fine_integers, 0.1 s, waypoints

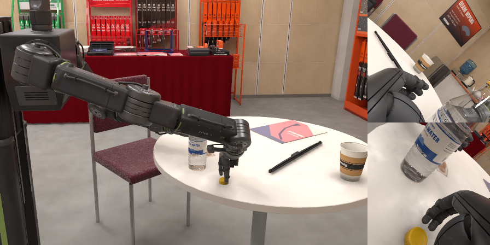R 621 -178 25, 0 0 -100, 3 100 0, 36, tips 12 15 105, 20 64 105, 6 62 105, -8 36 48, -18 35 43. L 543 -2 115, 15 -99 0, -99 -15 0, 81, tips 13 11 103, 18 -89 104, 3 -90 105, -10 -90 102, -24 -88 86. Camera 364 -1242 552, 11 95 -31, 99 -11 1
62150,-17836,2480,-521,-31395,-4,3603,1246,1462,10451,2006,6408,10542,573,6240,10547,-813,3575,4757,-1843,3472,4337,54298,-177,11523,13201,-11372,13170,8060,1281,1094,10310,1806,-8930,10414,330,-8974,10506,-1017,-9005,10198,-2381,-8793,8573

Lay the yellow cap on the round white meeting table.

61917,-17969,4669,-592,-31448,-64,5410,1248,378,10447,2005,7393,10538,570,7370,10539,-818,3513,4986,-1842,3432,4490,53989,1791,11961,13231,-11376,13122,8060,1285,1098,10327,1799,-8938,10450,335,-8993,10503,-1012,-9023,10193,-2381,-8807,8581
